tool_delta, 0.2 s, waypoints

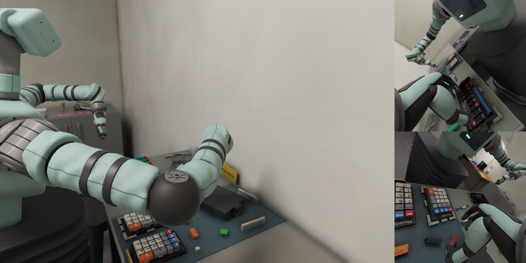R -30 399 646, 1 100 -6, -88 3 48, 41, tips 13 3 98, 12 76 98, 6 37 62. L -401 342 958, 0 100 0, -55 0 83, 17, tips 14 -19 91, 14 -60 92, 5 -37 62. Base. Camera 1297, 1 30 95, 100 -2 0

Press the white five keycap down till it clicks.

R484477493498498528500t500500500i500500500m500500500 L500500500500500500501t500501500i499500501m500500500 B500500500
